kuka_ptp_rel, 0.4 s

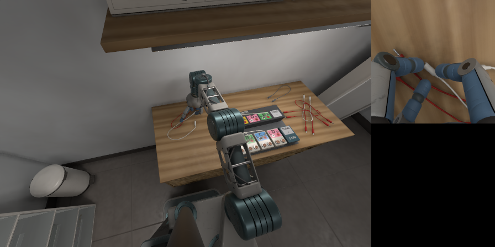R joints -64 -28 63 43 -1 74 -119, 108 683 34, 0 0 -100, -85 -53 0, 127, tips 0 -32 157, 18 0 157, 0 114 146, -18 0 157. Torso joints 523. Base. Head 78 60. Camera -46 229 698, 10 49 -87, 98 -21 0

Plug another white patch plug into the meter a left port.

PTP_REL {A1 -0.19, A2 -0.26, A3 1.39, A4 0.02, A5 1.66, A6 -1.34, A7 -1.41}
GRIP(126.8)
